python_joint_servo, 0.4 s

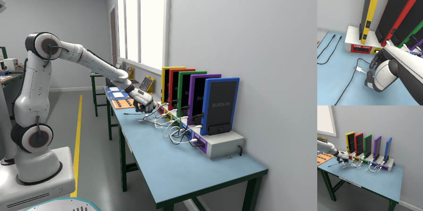R joints -25 10 110 -54 42 83, 651 201 42, 15 22 -96, 83 -56 0, 3, tips 24 49 154, 25 85 157, 9 61 105, -14 57 94, -30 55 84. Torso joints 272. Base. Camera 187 -812 452, 47 83 -30, 88 -48 2
arm.servo_j([-0.436, 0.166, 1.912, -0.940, 0.737, 1.450])
arm.gripper.move(0.003)
arm.move_thumb(0.024, 0.049, 0.154)
arm.move_index(0.025, 0.085, 0.157)
arm.move_middle(0.009, 0.061, 0.105)
arm.move_ring(-0.014, 0.057, 0.094)
arm.move_little(-0.030, 0.055, 0.084)
torso.move(0.272)
base.move(0.000, 0.000, 0.000)

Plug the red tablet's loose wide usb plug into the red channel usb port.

arm.servo_j([-0.423, 0.171, 1.909, -0.934, 0.707, 1.441])
arm.move_index(0.025, 0.084, 0.157)
arm.move_middle(0.009, 0.062, 0.105)
arm.move_ring(-0.014, 0.057, 0.093)
